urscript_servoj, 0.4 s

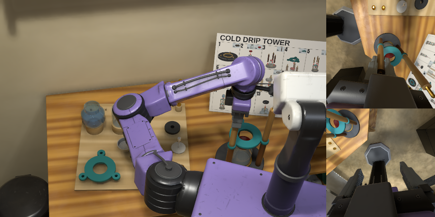R joints 146 42 68 122 101 104 -142, 341 -109 409, 0 0 -100, 0 -100 0, 94. L joints 75 40 116 110 -42 -140 -141, 456 130 275, 0 0 -100, 99 14 0, 19. Torso joints 813. Base. Camera -529 100 1377, 65 17 -74, 28 -96 2
servoj([2.5541, 0.7250, 1.1934, 2.1240, 1.7655, 1.8197, -2.4820]) # right
rq_move(0) # right
servoj([1.3047, 0.6912, 2.0219, 1.9235, -0.7305, -2.4476, -2.4560]) # left
rq_move(204) # left
set_torso([0.813])
set_base([0.000, 0.000, 0.0000])

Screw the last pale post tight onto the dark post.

servoj([2.5533, 0.7234, 1.1930, 2.1219, 1.7654, 1.8199, -2.4830]) # right
servoj([1.2964, 0.6906, 2.0254, 1.9246, -0.7366, -2.4494, -2.4701]) # left
rq_move(169) # left
set_base([0.000, 0.000, 0.0003])
